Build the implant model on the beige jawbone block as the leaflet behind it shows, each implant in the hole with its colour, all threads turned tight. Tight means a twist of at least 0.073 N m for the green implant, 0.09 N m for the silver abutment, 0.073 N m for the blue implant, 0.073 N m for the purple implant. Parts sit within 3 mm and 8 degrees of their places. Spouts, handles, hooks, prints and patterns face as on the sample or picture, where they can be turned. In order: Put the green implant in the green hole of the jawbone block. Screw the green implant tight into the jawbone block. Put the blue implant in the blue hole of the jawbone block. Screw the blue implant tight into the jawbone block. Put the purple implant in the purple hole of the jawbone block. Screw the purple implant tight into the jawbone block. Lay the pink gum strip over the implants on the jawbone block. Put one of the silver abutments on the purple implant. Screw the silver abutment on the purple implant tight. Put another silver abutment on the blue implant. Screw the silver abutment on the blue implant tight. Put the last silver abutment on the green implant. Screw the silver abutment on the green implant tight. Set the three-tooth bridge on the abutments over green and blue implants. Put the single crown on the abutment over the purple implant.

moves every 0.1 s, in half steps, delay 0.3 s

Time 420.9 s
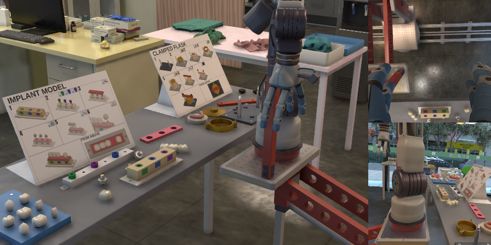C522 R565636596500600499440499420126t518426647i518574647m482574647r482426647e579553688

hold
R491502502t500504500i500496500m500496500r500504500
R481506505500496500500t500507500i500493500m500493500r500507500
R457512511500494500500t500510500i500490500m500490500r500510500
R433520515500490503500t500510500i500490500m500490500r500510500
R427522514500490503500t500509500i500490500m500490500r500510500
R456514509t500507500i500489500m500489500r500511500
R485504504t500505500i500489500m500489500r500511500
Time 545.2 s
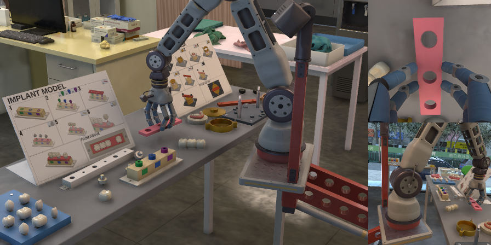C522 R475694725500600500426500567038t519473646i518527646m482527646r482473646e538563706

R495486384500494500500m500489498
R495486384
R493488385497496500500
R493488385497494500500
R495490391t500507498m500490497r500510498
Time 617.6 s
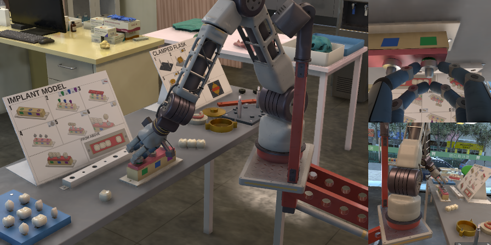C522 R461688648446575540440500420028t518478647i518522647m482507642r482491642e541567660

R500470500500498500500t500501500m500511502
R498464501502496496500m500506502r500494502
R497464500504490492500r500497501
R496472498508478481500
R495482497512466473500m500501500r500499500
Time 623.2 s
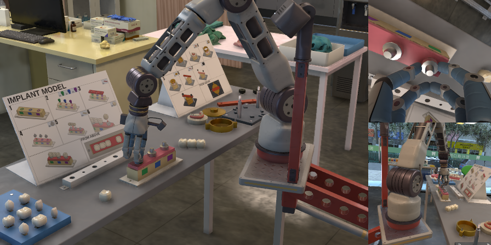C522 R458690648487599503474500403023t518481646i518520646m482506642r482495642e534567673

R513500507500624500500
R514502504500624500500
R514502502502624499500
R514500499502626499500
R513500494500626500500
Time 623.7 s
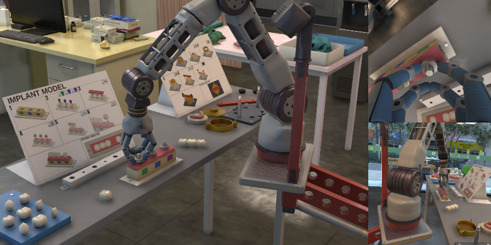C522 R461690650496599513404500474023t519481646i518519646m482506642r482495642e532568671

R513502490501626502500
R510502487502626499500
R506502485500626500500
R503502485500626500500
R500502484500626500500
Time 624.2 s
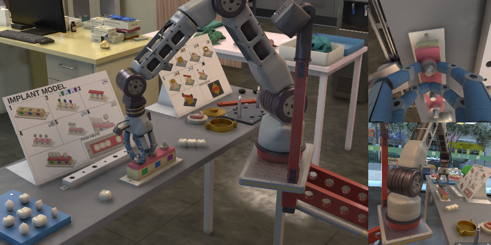C522 R465690649510599509434500575023t518480646i518519646m482506642r482495642e529570671

R496502485502624499500
R493502485502624499500
R490502487500618500500
R490502490501602502500
R491500495500576500500t500512496i500483494m500492496r500508496
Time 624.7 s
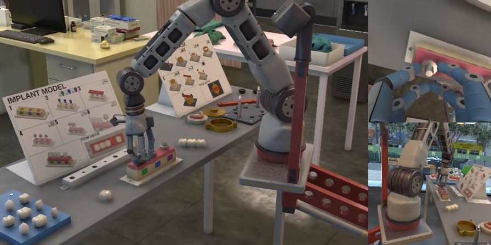C522 R466690645513599494539500592023t518480646i518519646m482506642r482495642e528570674

R495500497500544500500t500501500i500498500m500499500r500501500
R497500500500520500500t500499500i500500499m500501500r500499500
Rt500499500i500500499
R500500500500502500500t500499500m500501500r500499500
Rt500499500i500501500
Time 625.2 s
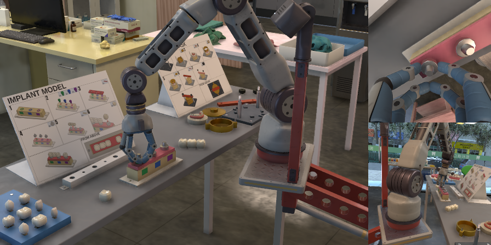C522 R464690643505599487593500537024t518480646i518520647m482506642r482494642e530568675

Rt500496500i500504500m500504500r500496500
Rt500493499i500506500m500512502r500488502
Rt500495500i500504500m500514503r500485503
Rt500499500i500501500m500513503r500487503
R501496502500478500500t500502500m500508502r500491502
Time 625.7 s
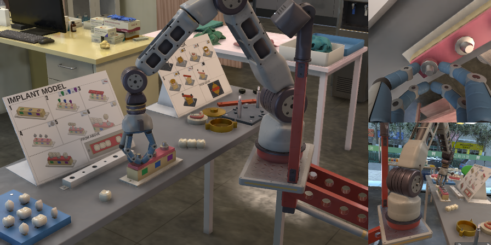C522 R463690643505599487594500534032t518476647i518524646m482509642r482491642e530568675

R507486505500430500500
R510484510499392498500m500503501r500497501
R512490511499378498500
R508498514499378498500
R505500516498376501500
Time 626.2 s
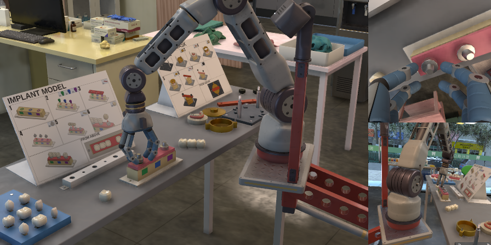C522 R464688643508599489578500562036t518474646i518526646m482524646r482476646e530568675

R500500516498376501500
R497498515500376500500
R494500515500376500500
R491500515499376498500
R487500510499376498500
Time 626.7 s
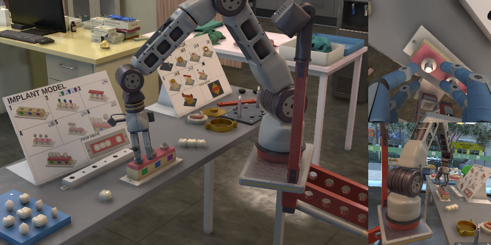C522 R466687647513599503479500598036t518474646i518526646m482525646r482475646e529569673

R485500507500376500500
R485500504498376501500
R486500501500376500500
R486500498500376500500
R485500494500376500500
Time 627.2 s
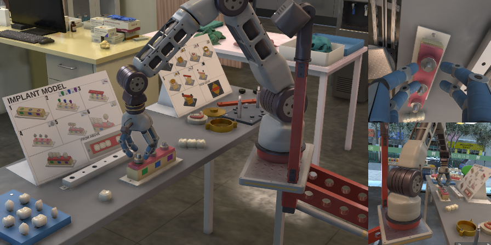C522 R463687651503599513403500524036t518474646i518526646m482525646r482475646e531569672

R488500492499380498500
R488500489499384498500
R493500488498386501500
R496502488498388501500
R499500486500392500500
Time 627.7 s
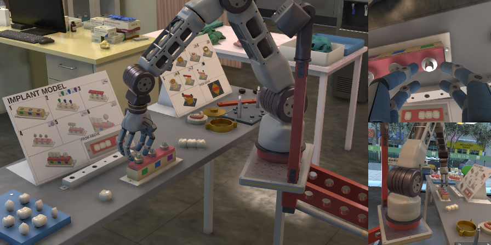C522 R459687649490599509435500424036t518474646i518526646m482525646r482475646e534567672

R500500484500394500500
R504500486500394500500
R507500489499394498500
R507500489499394498500
R510502490500392500500
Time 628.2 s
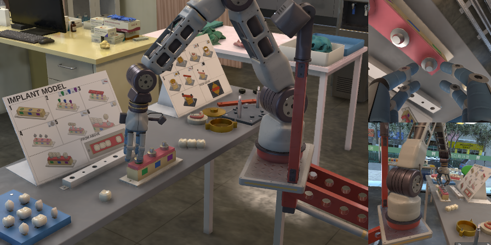C522 R458687645486599496527500404036t518474646i518526646m482525646r482475646e535566674

R512504493498390501500
R513506494497392500500i500499500m500499500r500501500
R510510497500410500500t500504500i500495500m500495500r500505500
R509512498500436500500t500508500i500492500m500492500r500508500
R504508499500470500500t500509500i500491500m500496500r500505500
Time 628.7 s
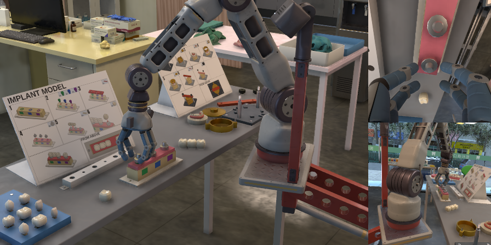C522 R461688643495599486594500467036t518474646i518526646m482525646r482475646e534566676

R498502501500498500500t500504500i500496500m500496500r500505500
R496500501500530500500t501500500i500498500m500499500r500501500
R493502501500558500500t500508497i500487495m500488496r500512496
R490502503500582500500t500515494i500476490m500478491r500521491
R487502506500598500500t500521491i500470486m500473487r500527487
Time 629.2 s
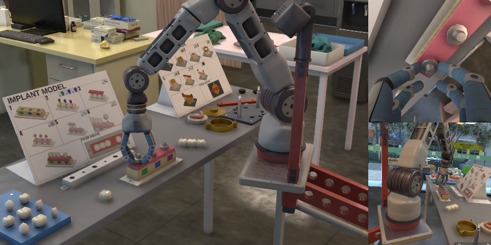C522 R462689642500599486600500501026t518480647i518522647m482519646r482482647e531568675

R488500507500604500500m500482490r500518490
R490500510503606500500t500521491i500469486m500485492r500516492
R493500511503604500500r500515492
R494500512500604500500
R496500514500604500500
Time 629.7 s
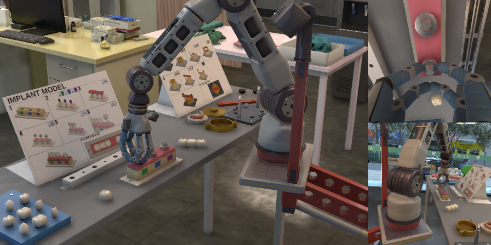C522 R459690644490599490570499429023t518481646i518520646m482505641r482495641e533567675

R498500514500606500500
R501500514501608502500
R503500513503610500500
R506500513502612499500
R509500511500616500500
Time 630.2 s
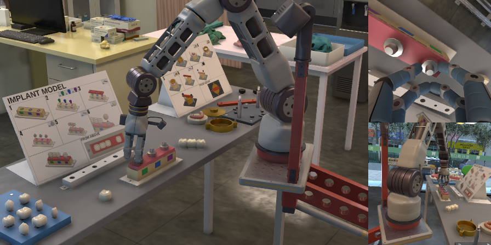C522 R458690647486599502484499401023t518481646i518520646m482505641r482495642e534567674

R510500510501620502500
R513500507501624502500
R514500504500624500500
R514500502500626500500
R513500497502626499500
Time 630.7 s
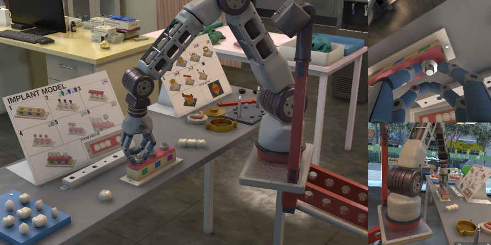C522 R461690650495599513407500463023t518481646i518520646m482505641r482495642e532568671

R512500493500626500500
R511500491500626500500
R508500488500626500500
R506500485500626500500
R503500485500626500500
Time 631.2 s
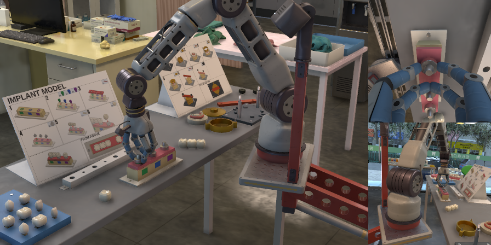C522 R465690650509599510426500568023t518480646i518519646m482505641r482495642e529570671

R499500486500624500500
R496502485500624500500
R492502486500626500500
R490500487500618500500
R490500490500602500500
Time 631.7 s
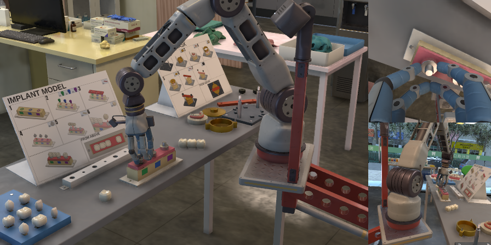C522 R466690645513599496528500596023t518480646i518519646m482505641r482495642e528570673

R491500495500578500500t501512496i500483494m500491496r500509496
R493500498500546500500t500501500i500498500m500499500r500501500
R497498500500520500500t500499500i500500499m500501500r500499500
R498500501500506500500i500500499
R500500500500502500500t500499499i500500499m500500499r500500499
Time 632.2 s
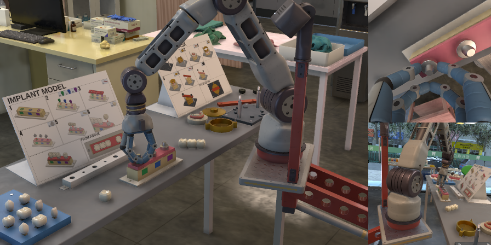C522 R464690643505599487592500539024t518480646i518520646m482506642r482495642e530569675

Rm500501500r500499500
Rt500496500i500503500m500504500r500496500
Rt500494500i500506500m500512503r500488503
Rt501495500i500505500m500514503r500486503
Rt501499500i500502500m500513503r500487503
R501496502500478500500m500508502r500491502
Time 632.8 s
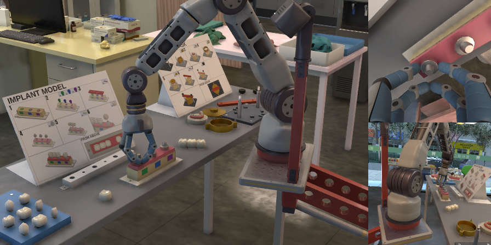C522 R463690643505599487594500534029t518477646i518522646m482508642r482492642e530568675

R507486505500430500500m500505502
R512484508500392500500r500497501
R512490511499378498500
R508498514499376498500
R505500516500376500500
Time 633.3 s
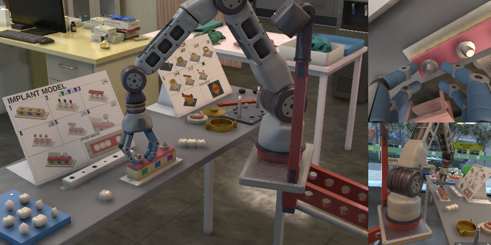C522 R464689643507599488585500553036t519474646i518526646m482524646r482476646e530568675

R501498514500376500500
R497500515500376500500
R494500515500376500500
R491500515499376498500
R487500510499376498500
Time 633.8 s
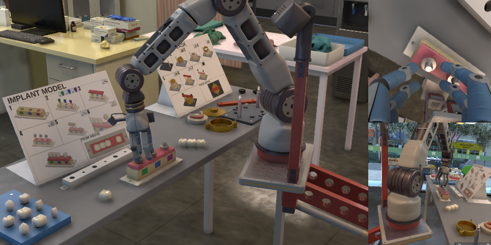C522 R466687647514599501490500600036t519474646i518526646m482525647r482475646e529569673

R485500507499376498500
R485500504500376500500
R484500502500378500500
R485500497497378500500
R485500494499376498500
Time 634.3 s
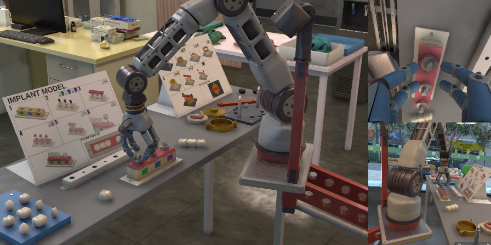C522 R463687650505599513406500534036t519474646i518526646m482525647r482475646e531569671

R488500492500378500500
R491500489500382500500
R493500488499386498500
R494502487499390498500
R497500487497392500500
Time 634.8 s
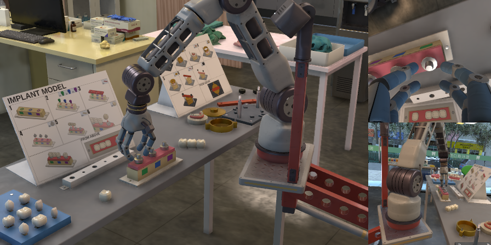C522 R459687650491599510427500431036t519474646i518526646m482525647r482475646e534567672

R502500486497394500500
R504500486500394500500
R506500488500394500500
R507500489500394500500
R510502490499392498500
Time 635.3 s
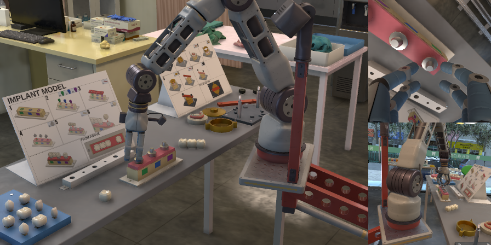C522 R458687646487599497517500402036t519474646i518526646m482525647r482475646e535566674

R512504493499390498500
R513506494497392500500t500501500i500499500m500498500r500501500
R510510497498410501500t500505500i500496500m500495500r500505500
R507512499500436500500t500508500i500492500r500508500
R504508499500468500500i500490500m500495500r500504500
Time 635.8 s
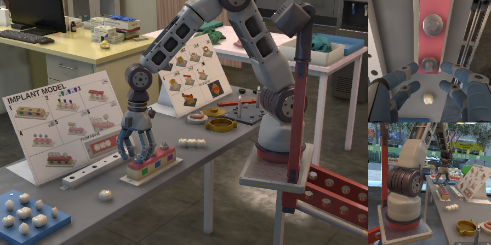C522 R460688643495599488591500458036t519474646i518526646m482525647r482475646e533567675

R500502500500498500500i500496500m500495500r500504500
R496500501500530500500t500501500i500499500m500498500r500501500
R493502501500558500500t500508497i500489496m500490496r500511496
R490502503500582500500t500516493i500477490m500480491r500521491
R488502504501598502500t500521491i500470486m500474487r500527487
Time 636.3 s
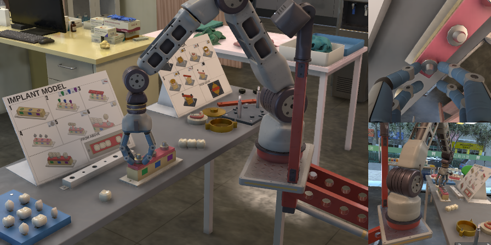C522 R462689642501599486600500503026t519480647i518521647m482519647r482481646e531568675

R488500507501606502500m500481490r500519490
R492500509500606500500t500521492i500470487m500485493r500515493
R493500511500604500500t500521491r500514493
R494500512502604499500
R496500514502604499500
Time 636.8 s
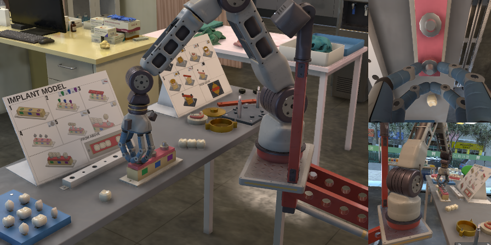C522 R459690643491599490577500436023t519481646i518520646m482506641r482495641e533567675

R498500514501606502500
R501500514501608502500
R503500513501610502500
R504500512500612500500
R509500511500616500500
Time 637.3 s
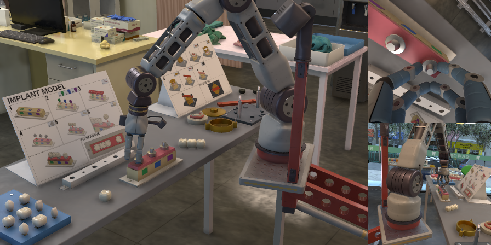C522 R458690647486599501494500400023t519482646i518520646m482506642r482495641e534567673

R510500510501620502500
R513500507503624500500
R514500504502624499500
R513500500500624500500
R513500497501626502500
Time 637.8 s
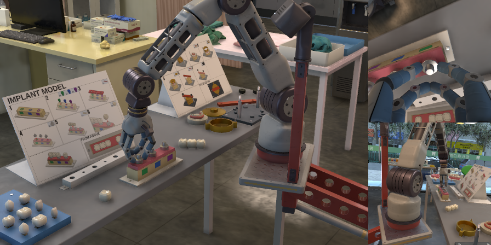C522 R460690650493599512412500453023t519481646i518520646m482506642r482495641e532568671

R513500494501626502500
R511500491500626500500
R508500488500626500500
R506500485500626500500
R503500485501626502500
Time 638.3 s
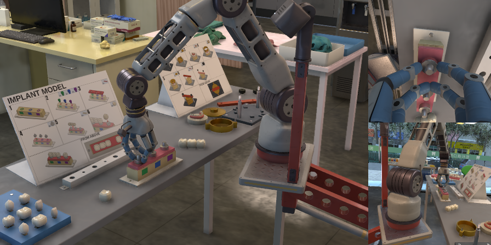C522 R465690650508599512419500559023t519481646i518519646m482506642r482495641e529570671

R499500486500626500500
R496500485500626500500
R493502488500624500500
R491502489500616500500
R491500492500602500500
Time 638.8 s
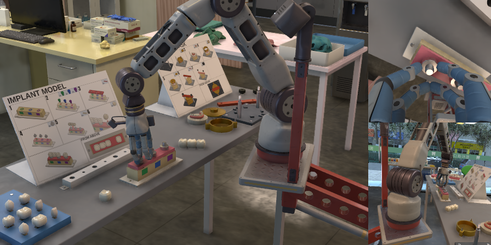C522 R466690646514599498518500598023t518481646i518520646m482506642r482495641e528570673

R491500495500578500500t500512496i500483494m500492496r500508496
R495500497500546500500t500501500i500498500m500499500r500501500
R497498500500522500500t500499500i500501500m500501500r500499500
hold
R500500500t500500499m500501499r500500499
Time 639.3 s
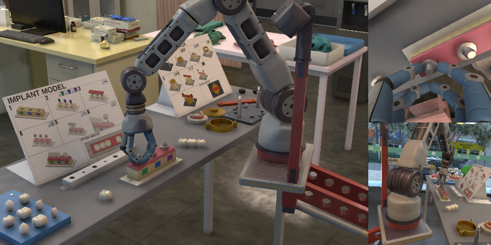C522 R464690643506599487590500543023t518481646i518520646m482506642r482495642e530569675

Rt500499500i500500499m500501500r500499500
Rt500496499i500504499m500504500r500496500
Rt500494500i500506500m500512503r500487503
Rm500514504r500485504
Rt500499500i500502500m500513503r500487503
R501496502500478500500t500501500i500499500m500508502r500492502
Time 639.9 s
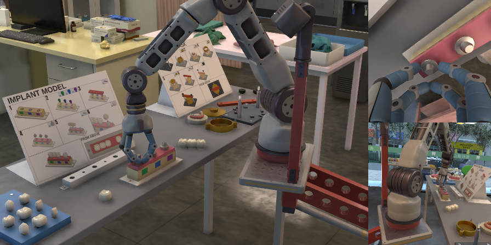C522 R463690643505599487594500534029t518477647i518522646m482509642r482492642e530568675

R507488505500432500500
R512488508500394500500r500497501
R512496511500378500500m500501500
R507506512500388500500t500502500i500498500m500497500r500502500
R506512511499416498500t500506500i500495500m500496500r500506500
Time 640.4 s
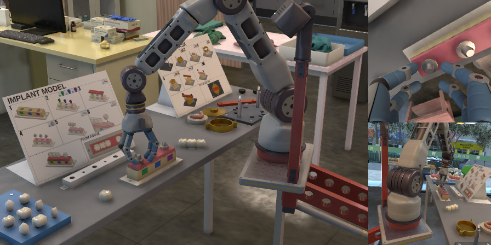C522 R464689643507599488585500553036t518474646i518526646m482524646r482476646e530568675

R502510506500450500500t500509500i500491500
Rt500504500i500496500m500496500
R502502499500512500500t500499500i500496500m500496500r500504500
R499502496500542500500i500501500m500496500r500504500
R497502492502568499500t500504499i500496499m500497499r500503499
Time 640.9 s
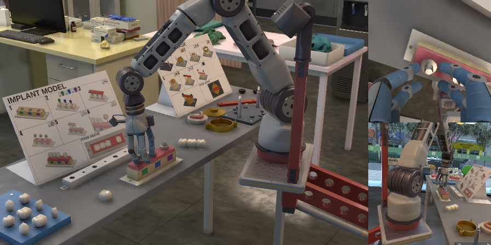C522 R466690646514599497518500598027t518479647i518522646m482521646r482479646e528570673

R494502489500588500500t500514496i500486495m500487495r500513495
R494500489500590500500t500520493i500474489m500478490r500522490
R495500494500572500500t500521491i500470486m500476488r500524488
R496500495500546500500t500522491i500469486
Rm500485493r500515493
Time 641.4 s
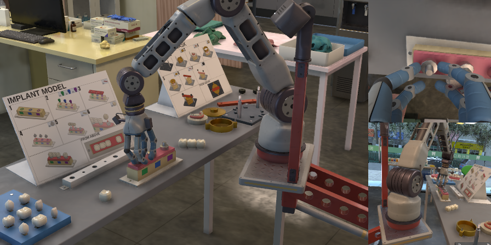C522 R465690644512599492556500583025t518480646i518521646m482515645r482486645e529570674

Rt501522491
hold
hold
Rt500512496i500482494m500491496r500508496
R500498500t500501500i500498500m500499500r500501500
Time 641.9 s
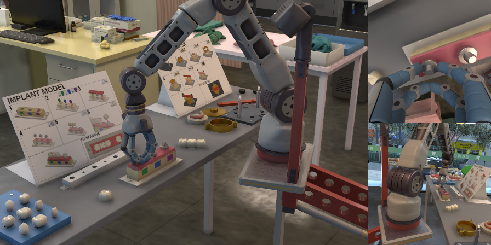C522 R464690643508599489582500557023t518481646i518519646m482506642r482495642e529569675

Rt500499500i500501500m500501500r500499500
R500498500500502500500
Rt500500499i500500499m500501499r500500499
R500498500t500499499i500500499r500499499
R500494500t500496500i500504500m500504500r500496500
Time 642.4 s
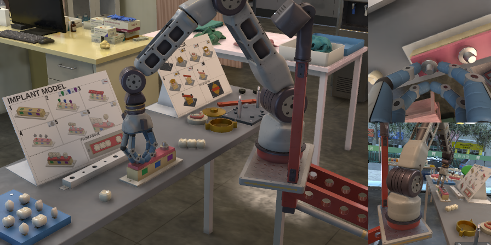C522 R464690643508599489582500558027t518479647i518521647m482507643r482493643e530569675

R500486500t500494500i500507500m500512503r500487503
R500476500t500496500i500505500m500514503r500485503
R501468502500498500500t501500500i500501500m500511503r500488503
R504464505500488500500t500499500i500502500m500510502r500490502
R506466513500476503500t500497500i500503500m500508501r500492501
